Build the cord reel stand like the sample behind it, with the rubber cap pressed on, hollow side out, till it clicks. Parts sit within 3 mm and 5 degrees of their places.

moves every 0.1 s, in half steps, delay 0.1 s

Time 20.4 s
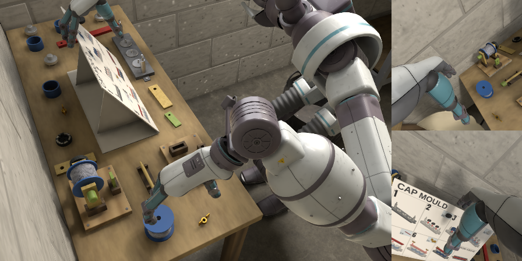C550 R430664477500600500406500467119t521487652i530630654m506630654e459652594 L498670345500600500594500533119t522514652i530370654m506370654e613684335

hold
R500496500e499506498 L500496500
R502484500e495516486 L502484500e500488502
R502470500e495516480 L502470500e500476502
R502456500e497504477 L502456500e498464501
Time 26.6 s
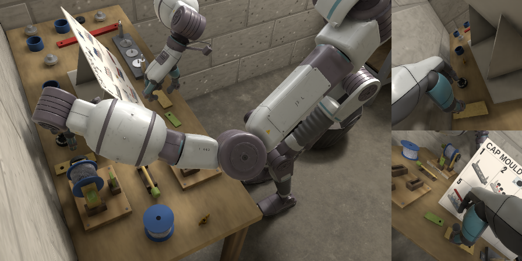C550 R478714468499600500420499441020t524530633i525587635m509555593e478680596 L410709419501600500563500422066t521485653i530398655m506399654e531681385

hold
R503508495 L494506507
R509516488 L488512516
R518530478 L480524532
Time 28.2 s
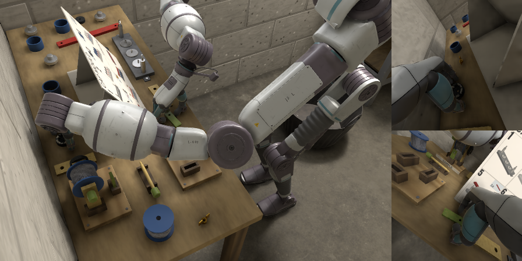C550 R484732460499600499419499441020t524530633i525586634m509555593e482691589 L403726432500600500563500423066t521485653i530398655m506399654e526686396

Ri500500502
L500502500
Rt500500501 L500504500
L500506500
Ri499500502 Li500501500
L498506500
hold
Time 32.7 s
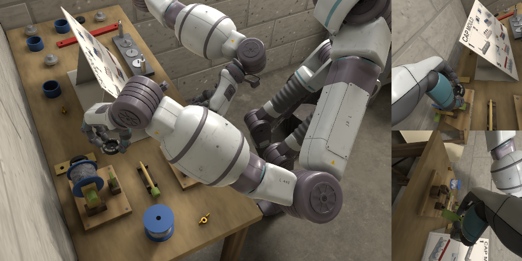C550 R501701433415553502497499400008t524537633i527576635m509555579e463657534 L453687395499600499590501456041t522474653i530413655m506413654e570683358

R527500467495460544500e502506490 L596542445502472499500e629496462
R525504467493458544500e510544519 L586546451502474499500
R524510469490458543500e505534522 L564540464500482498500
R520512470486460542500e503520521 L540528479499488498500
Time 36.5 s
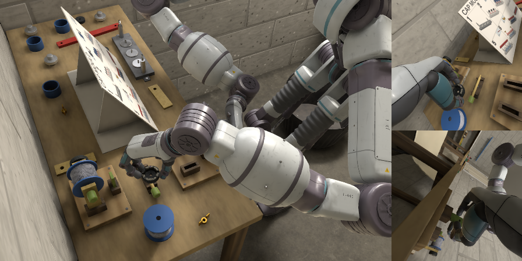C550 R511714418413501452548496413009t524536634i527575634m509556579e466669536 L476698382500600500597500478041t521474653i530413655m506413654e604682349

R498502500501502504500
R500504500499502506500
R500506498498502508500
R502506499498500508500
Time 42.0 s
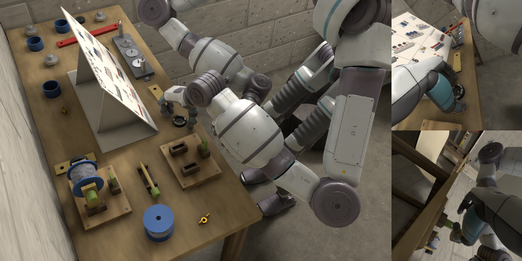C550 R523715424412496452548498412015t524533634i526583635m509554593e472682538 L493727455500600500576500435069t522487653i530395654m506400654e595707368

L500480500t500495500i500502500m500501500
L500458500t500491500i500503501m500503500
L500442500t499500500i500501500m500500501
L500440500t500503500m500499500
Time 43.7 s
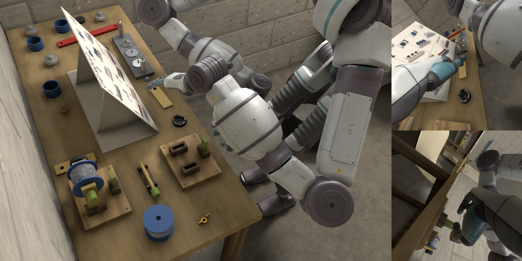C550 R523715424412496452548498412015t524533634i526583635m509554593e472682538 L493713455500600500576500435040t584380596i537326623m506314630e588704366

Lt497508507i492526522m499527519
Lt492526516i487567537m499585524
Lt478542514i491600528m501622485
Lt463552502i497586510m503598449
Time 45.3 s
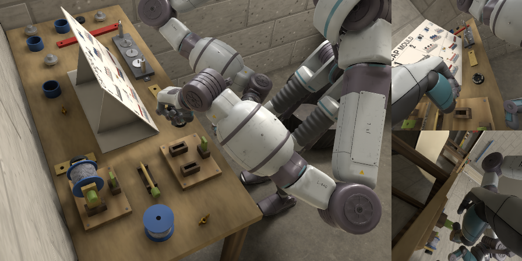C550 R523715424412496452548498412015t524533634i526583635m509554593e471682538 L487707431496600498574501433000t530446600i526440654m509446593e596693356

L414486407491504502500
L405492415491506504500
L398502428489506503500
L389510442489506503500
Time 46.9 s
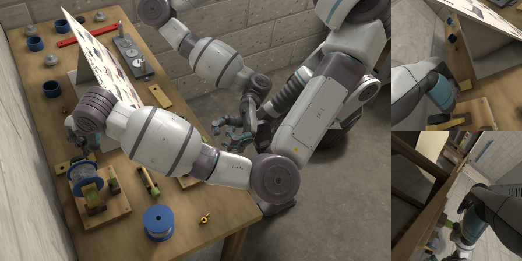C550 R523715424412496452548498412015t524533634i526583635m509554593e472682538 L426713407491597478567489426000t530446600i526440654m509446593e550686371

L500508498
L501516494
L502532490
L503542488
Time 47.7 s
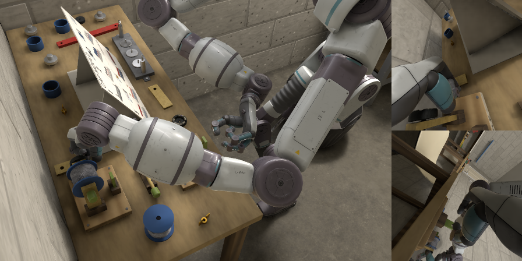C550 R523715424412496452548498412015t524533634i526583635m509554593e472682538 L427723404491597478567489426000t530446600i526440654m509446593e553690372

L500520500
L500512500
hold
hold
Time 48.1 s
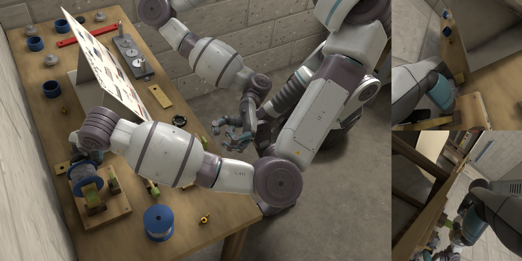C550 R523715424412496452548498412015t524533634i526583635m509554593e472682538 L427726405491597478567490426000t530446600i526440654m509446593e554691373

L500504502
L496504507
L492504517
L488504526
L483504535
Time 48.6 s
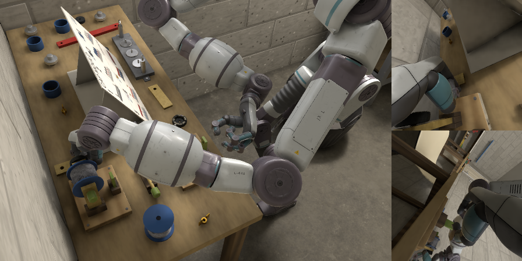C550 R523715424412496452548498412015t524533634i526583635m509554593e472682538 L426727406491597478567490426000t530446600i526442653m509446593e553691373

L479504542i500498501
L480504540
L481504536i499497501
L488504526i499497501
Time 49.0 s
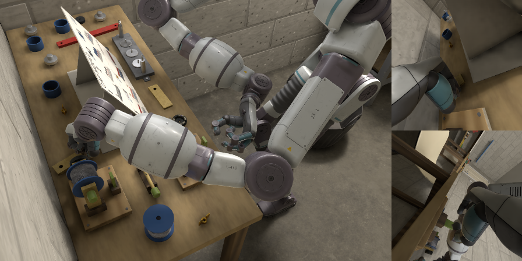C550 R523715424412496452548498412015t524533634i526583635m509554593e472682538 L422726413491597478567489426000t529446600i526442653m509446593e548692377

L492504517
Li499496501
hold
L500502500
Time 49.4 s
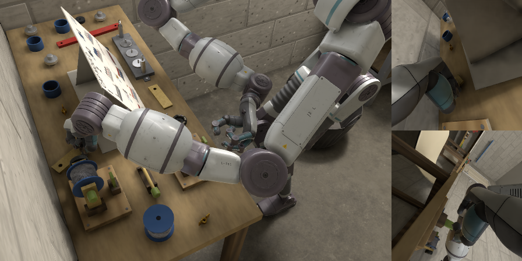C550 R523715424412496452548498412015t524533634i526583635m509554593e472682538 L420726417491597478567489426000t529446600i526442653m509446593e546692379

L500498498i499496501
L500488498
L500476498i499496501
L500460498i500499501
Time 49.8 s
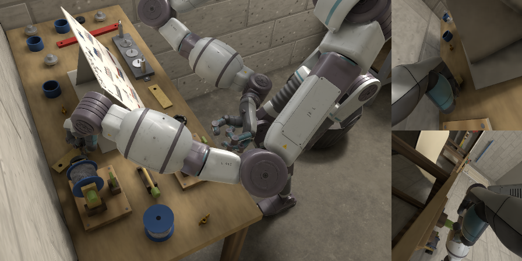C550 R523715424412496452548498412015t524533634i526583635m509554593e472682538 L420726416491597478567489426000t529446600i526440654m509446593e546692379

L500452500
L500458500i500501500
L500472500
L500486500
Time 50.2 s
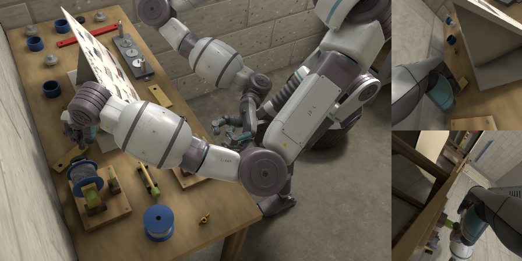C550 R523715424412496452548498412015t524533634i526583635m509554593e472682538 L421717416491597478567489426000t530446600i526439654m509446593e545689378

hold
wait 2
Lt500499502i499497501
Lt499501519i497480504
Lt496521545i497462505
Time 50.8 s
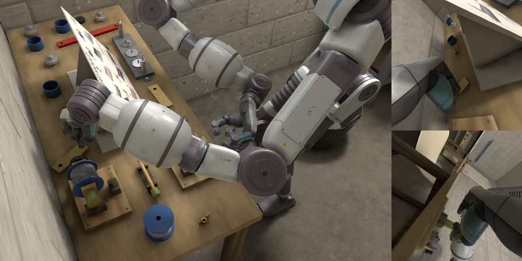C550 R523715424412496452548498412015t524533634i526583635m509554593e472682538 L421716416491597478567489426000t530445601i525438654m509446593e544688378

Lt492555550i496442499
Lt494562532i499452497
Li500473496
Lt499522497i500486496
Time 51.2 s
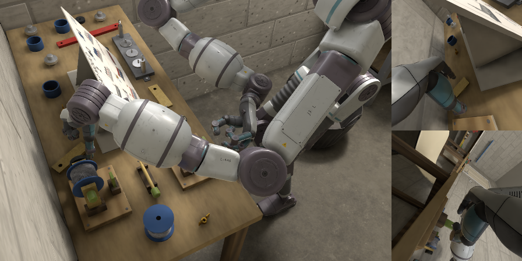C550 R523715424412496452548498412015t524533634i526583635m509554593e472682538 L421716416491597478567489426066t522500655i522380656m509446593e544688378

hold
hold
L485508492504494501500t500494501i500506501
L467516482508488502500t500490502i500511502
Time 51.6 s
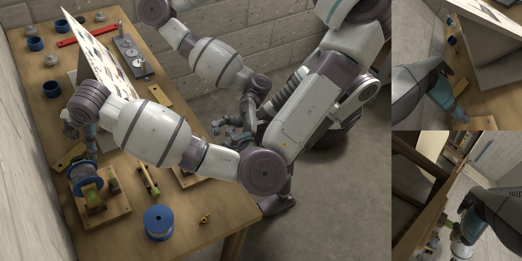C550 R523715424412496452548498412015t524533634i526583635m509554593e472682538 L421716416491597478567489426084t521513652i522371653m509446593e544688378

L449514473511478505500t500487501i500513501
L441504473513472507500t500488500i500511500
L455488483511476507500t500489500i500511500
L479478495509484504500t500490500i500510500
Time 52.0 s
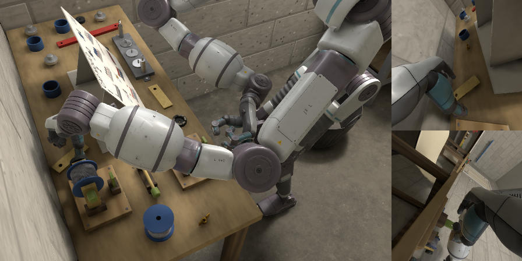C550 R523715424412496452548498412015t524533634i526583635m509554593e472682538 L410718412492599485578497437060t522497653i522387654m509446593e541689381

L496480501t500491498i500511494
Lt501490492i501511488
L500500500t502489485i502510484
Lt502490482i501503492
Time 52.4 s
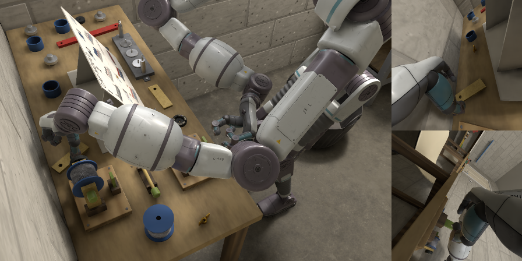C550 R523715424412496452548498412015t524533634i526583635m509554593e472682538 L409715412491599488581500441039t522484649i523403646m509446593e540688382

Lt501496490i502503492
Lt500497494i500500499
L502504500i501503496
L505514503t501499498
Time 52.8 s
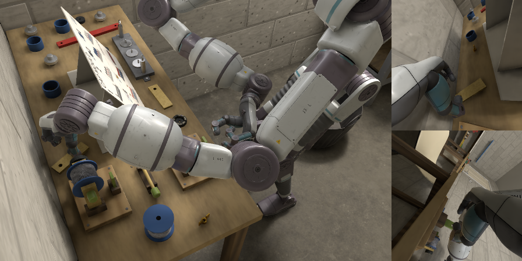C550 R523715424412496452548498412015t524533634i526583635m509554593e472682538 L409715412491599487581500441029t524476634i524407637m509446593e540688382

L508532508
L511550513t500499500e518520500
L511558513t499500500
L506556508
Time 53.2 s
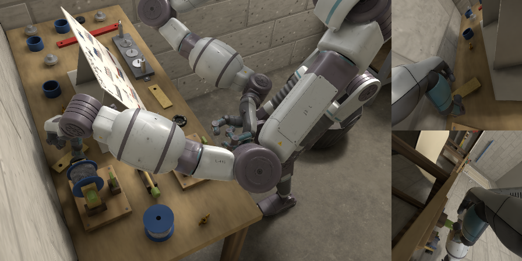C550 R523715424412496452548498412015t524533634i526583635m509554593e472682538 L411722413491599487581500441027t524475633i525409635m509446593e542691382

L501546504
L500536500
L500526500
L500514500
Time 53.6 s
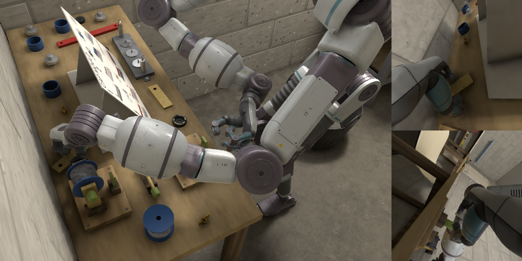C550 R523715424412496452548498412015t524533634i526583635m509554593e472682538 L411731414491599487581500441027t524475633i525409635m509446593e544695383

L500508500i500499501
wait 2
L500506500
L500504500t500498500i500500501
L500502500t500495500i500504501
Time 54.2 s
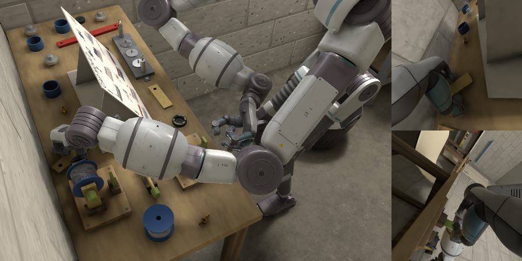C550 R523715424412496452548498412015t524533634i526583635m509554593e472682538 L411732414490599488581501441027t524475633i525410634m509446593e545695384

Lt501492500i501507501
Lt500490500i501510501
Lt500500499i500501500
Lt500499499i500501499m500500497
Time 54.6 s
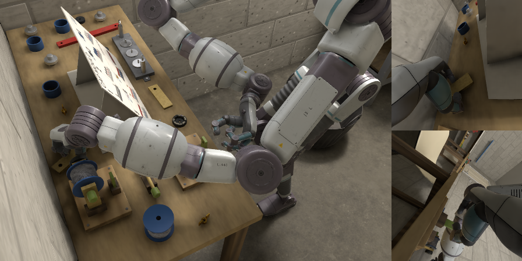C550 R523715424412496452548498412015t524533634i526583635m509554593e472682538 L411731415490599488581501441017t524468634i525416635m509446593e545695384

Lt501497498i501503498m500501496
Lt501495499m500501496
Lt501494499i501506499m500500496
Lm500500496
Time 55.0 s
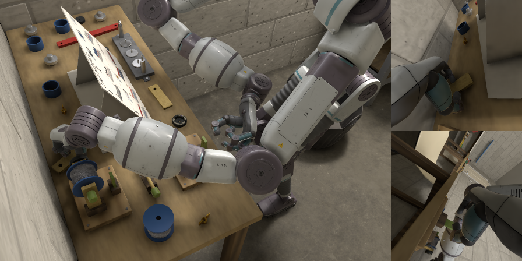C550 R523715424412496452548498412015t524533634i526583635m509554593e472682538 L411732414490599488581500441016t524468632i526415634m509447589e545695384

Lm500500496
Lt500494499m500500496
Li500506499m500500496
Lm500500496
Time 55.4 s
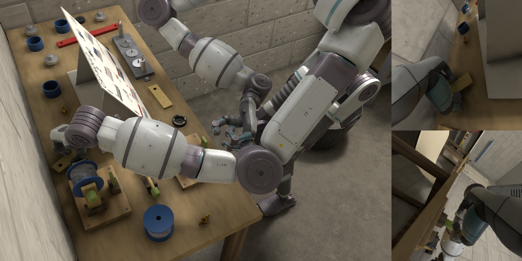C550 R523715424412496452548498412015t524533634i526583635m509554593e472682538 L411732414491599487581500441015t524467633i526416634m509446584e545695384

L500500498
L500496498t501494498i501506498m500499498
L500486498
L502474500
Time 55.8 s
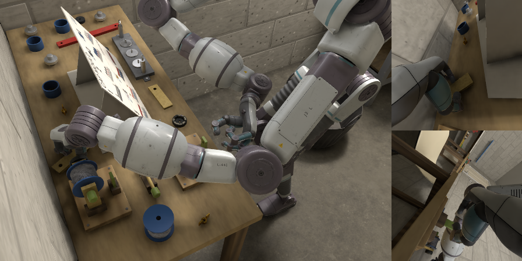C550 R523715424412496452548498412015t524533634i526583635m509554593e472682538 L411731414491599487581500441016t524467633i526416635m509446580e545695384

L516460504500502502500m500498499
L534452504500508500500
L567454496500516500500
L594460486500522500500
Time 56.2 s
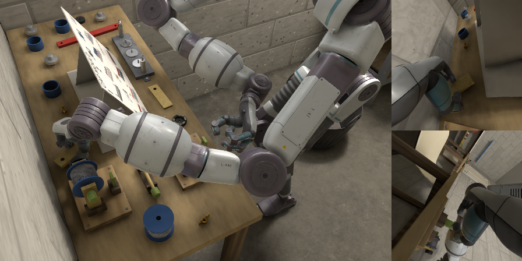C550 R523715424412496452548498412015t524533634i526583635m509554593e471682538 L416723415490599487579500438017t524467633i526416635m509444579e546694381

L616472473500526498500
L622472466500528498500
L624472466500528498500
L626472475503530497500
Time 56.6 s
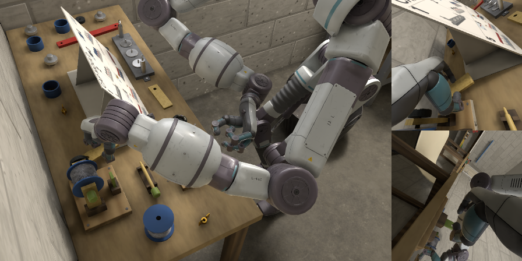C550 R523715424412496452548498412015t524533634i526583635m509554593e471681538 L438716409487598488566500425017t525467633i526416635m509444579e562694369

L626468492503532497500
L624466508503534497500e579474454
L614464530501534496500
L601466541501532496500
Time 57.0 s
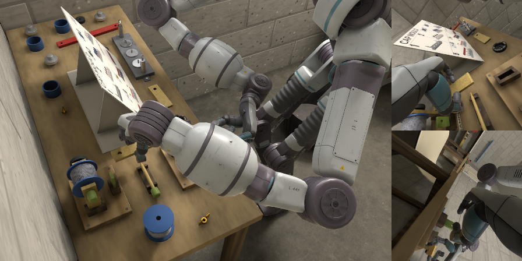C550 R523715424412496452548498412015t524533634i526583635m509554593e471681538 L463710409485598492548501412017t525467633i526416635m509444579e581690358

L574474543501526496500
L546482530501518496500
L521492515
hold
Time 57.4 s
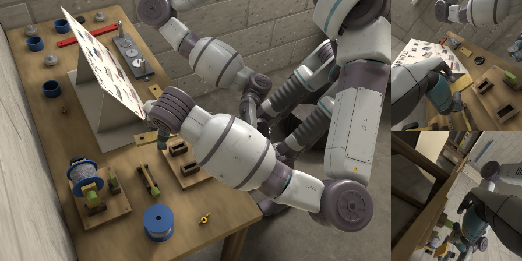C550 R523715424412496452548498412015t524533634i526583635m509554593e472681538 L477704416484599494534500406017t525467633i526416635m509444579e588687354

hold
hold
hold
B497504502
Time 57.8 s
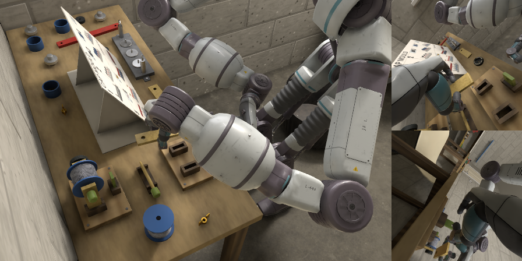C550 R523715424412496452548498412015t524533634i526583635m509554593e472681538 L477705417485599495534500406017t525467633i526416635m509444579e588687354

B491510506
L502498499 B484517510
B478524514
B473529518
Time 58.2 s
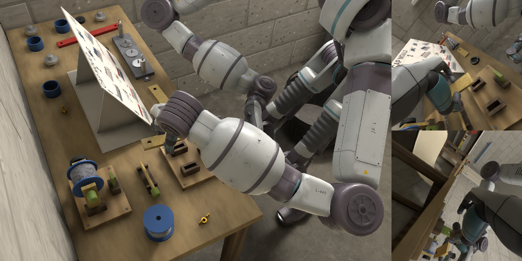C550 R529715420413496450550498413015t524533634i526583635m509554593e475681534 L484705411486599494535500406017t525467633i526416635m509444579e594687352

B469533520
B467535521
B468535521
B469533520
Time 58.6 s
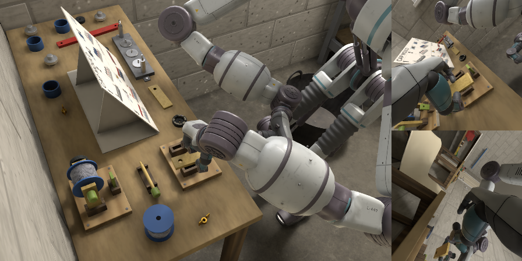C550 R552715406416496446554498416015t524533634i526583635m509554593e490681519 L507705396486599493541500409017t525467633i526416635m509444579e618687343

B472530519
B476526516
B482520512
B488513508
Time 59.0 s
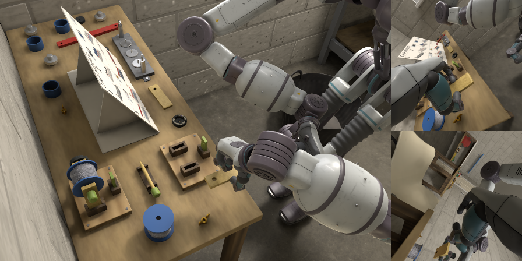C550 R572715396419496442558498419015t524533634i526583635m509554593e505682504 L528704383486599493545500411017t525467633i526416635m509444579e643687336

B494506504
hold
hold
hold
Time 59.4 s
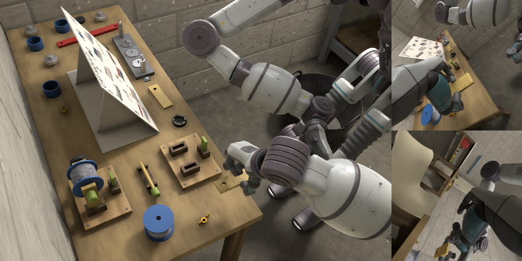C550 R576715394419496441559498419015t524533634i526583635m509554593e510682500 L532704381486599493546500411017t525467633i526416635m509444579e650687334

hold
hold
hold
hold
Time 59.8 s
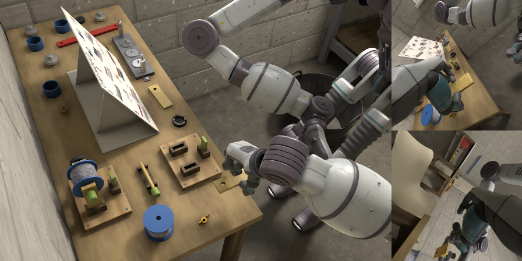C550 R576715394420496441559498420015t524533634i526583635m509554593e509681500 L532704381486599493546500411017t525467633i526416635m509444579e650687334

hold
L500518500
L498540500
L498574500
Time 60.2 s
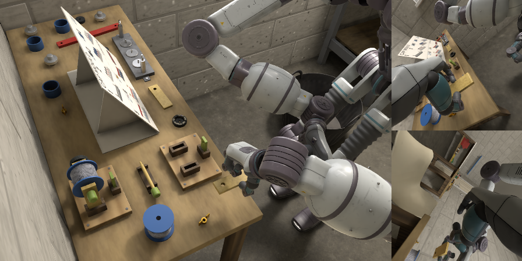C550 R576715394420496441559498420015t524533634i526583635m509554593e509681500 L532707381486599493546500411017t525467633i526416635m509444579e650687334

L496594499
L498598500
L498582500
L500558500
